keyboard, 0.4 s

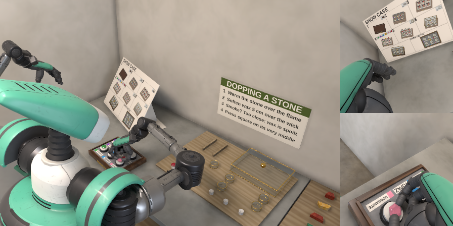R -206 892 1016, -9 98 -19, -95 -3 30, 7, tips 18 31 107, 18 62 108, 7 45 64, -10 42 58, -22 41 52. L -511 607 1165, 0 100 0, -59 0 -81, 96, tips 15 12 123, 21 -106 124, 4 -106 125, -13 -107 122, -28 -104 102. Base. Camera 932, 1 53 85, 100 -1 0

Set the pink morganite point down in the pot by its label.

R> z2 thumb -1 -4 1 index -1 6 2
